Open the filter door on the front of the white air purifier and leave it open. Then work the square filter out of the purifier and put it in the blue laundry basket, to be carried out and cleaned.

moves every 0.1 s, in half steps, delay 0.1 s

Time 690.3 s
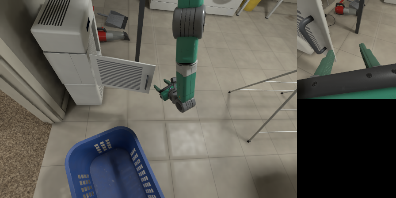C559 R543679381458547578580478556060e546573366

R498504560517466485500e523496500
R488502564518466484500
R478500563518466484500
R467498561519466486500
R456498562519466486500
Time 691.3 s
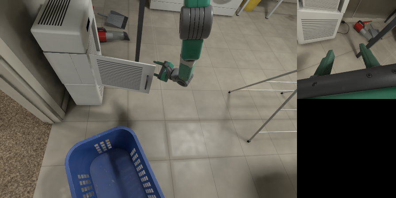C559 R529678411429539558530442576060e550572365

R416488550522466491500
R411486546524466490500
R408484541522468491500
R406480537522468491500
R406480535524468492500
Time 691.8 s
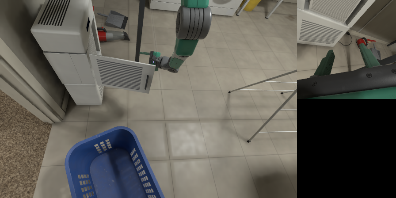C559 R508675423418537544503426568060e548573366

R406478530525466491500
R405478526525466491500
R408476522525468494500
R410474518523468495500
R412474514526468496500
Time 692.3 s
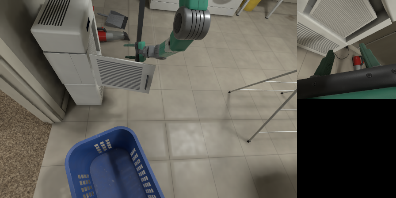C559 R486670431411535528481415549060e549576369

R418474511526468496500
R422472506524468497500
R427472503525466499500
R429470499525466499500
R435472498526468500500
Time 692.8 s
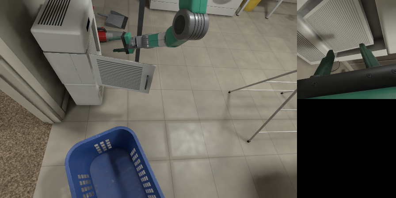C559 R465663433407534510468408523060e551581376

R445472494523470500500
R458478493519476500500
R475484494513484502500
R489494497506492501500
R496498498
